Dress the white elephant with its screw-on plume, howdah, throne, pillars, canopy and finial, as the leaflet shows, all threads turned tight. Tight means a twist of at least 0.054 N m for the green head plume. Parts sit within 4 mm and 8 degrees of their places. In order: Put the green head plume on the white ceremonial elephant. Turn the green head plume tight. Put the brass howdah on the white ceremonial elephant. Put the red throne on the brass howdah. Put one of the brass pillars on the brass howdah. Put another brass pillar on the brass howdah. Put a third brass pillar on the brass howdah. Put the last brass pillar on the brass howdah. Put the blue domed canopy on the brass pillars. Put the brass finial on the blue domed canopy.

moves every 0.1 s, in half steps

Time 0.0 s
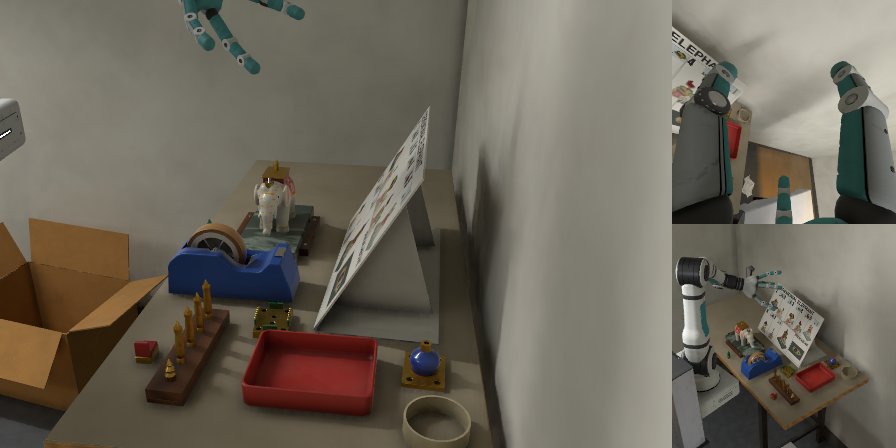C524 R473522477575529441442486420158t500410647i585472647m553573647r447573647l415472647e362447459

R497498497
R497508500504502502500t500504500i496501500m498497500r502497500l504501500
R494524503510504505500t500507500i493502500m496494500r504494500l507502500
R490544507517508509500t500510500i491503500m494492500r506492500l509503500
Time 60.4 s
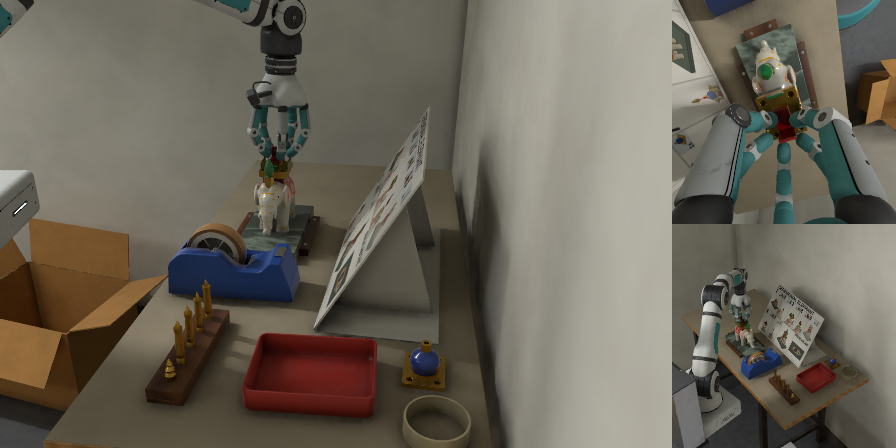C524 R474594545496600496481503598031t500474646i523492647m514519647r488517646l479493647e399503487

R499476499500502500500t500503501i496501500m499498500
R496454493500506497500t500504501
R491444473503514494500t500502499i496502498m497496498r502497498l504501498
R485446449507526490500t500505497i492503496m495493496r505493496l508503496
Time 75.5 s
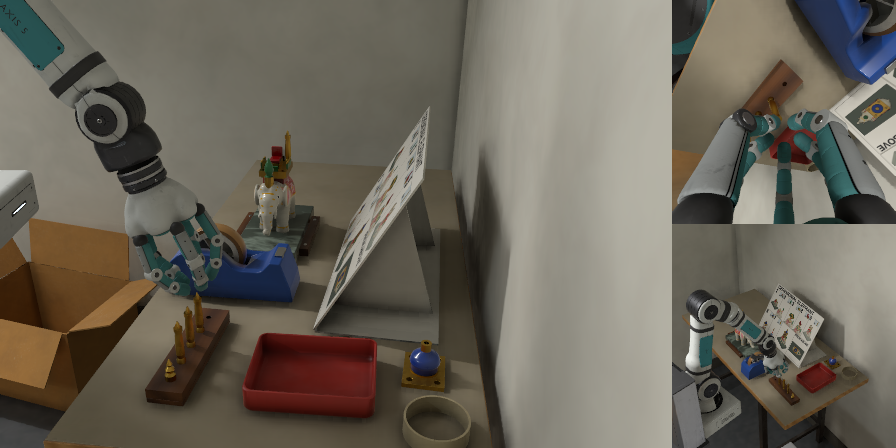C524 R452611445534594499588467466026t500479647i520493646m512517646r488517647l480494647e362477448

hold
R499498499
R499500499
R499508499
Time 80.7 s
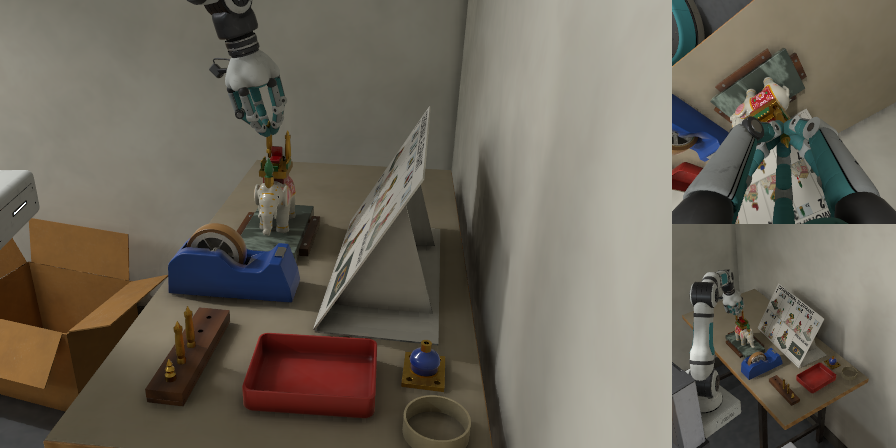C524 R469584549525596507597475495007t500488646i511496646m508509647r493509647l490496647e382489479

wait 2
R497496497t501512493i491504494l516505490
hold
R497496497
R496496496
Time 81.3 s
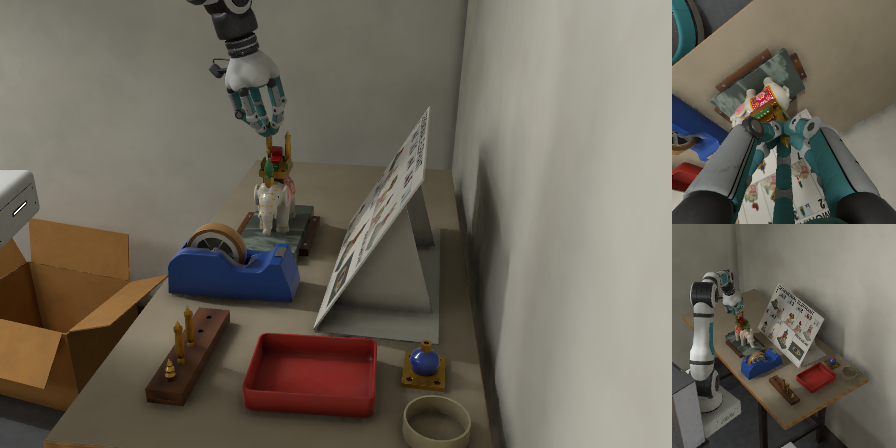C524 R469584548525596507597475495007t500488646i511496646m508509647r493509647l490496647e382489479

hold
hold
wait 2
R497498497497500500500
R497500497
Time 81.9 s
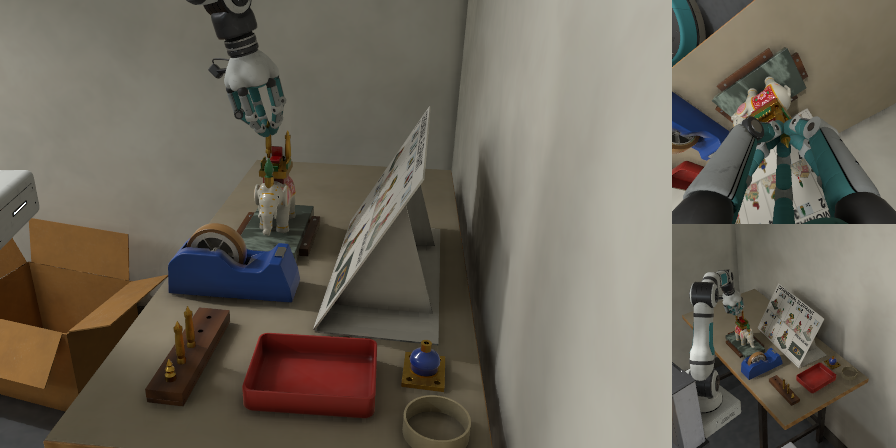C524 R468584548525597506597475496007t500488646i511496646m508509647r493509647l490496647e382489479

R499502499497500497500
R497502497
R497504497
R497506497500500500500
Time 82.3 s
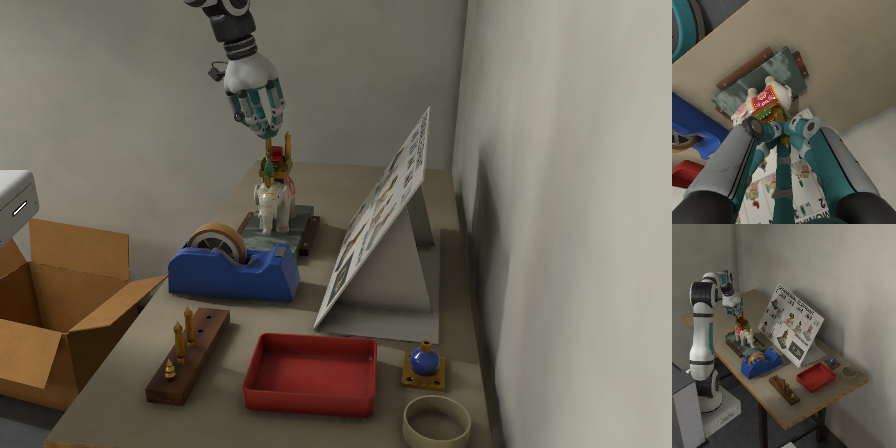C524 R468586548526596505596474496007t500488646i511496646m508509647r493509647l490496647e382489479

R499506499t501512493i491504495m489487490
R499506499t501512493
R497506497t501512493
R497506497t501512493
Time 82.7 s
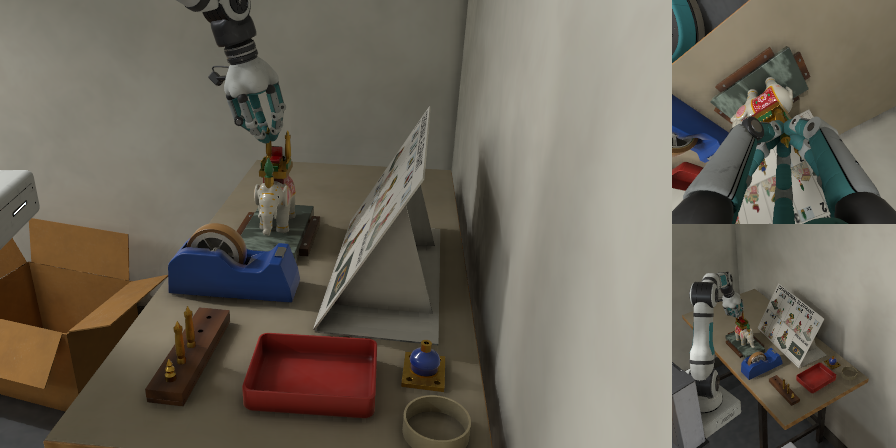C524 R468588548526596505596474496007t500488646i511496646m508509647r493509647l490496647e383489480

R497506497t501512493
Rt501512493
R499500499t502512493l516504490
Rt502512493
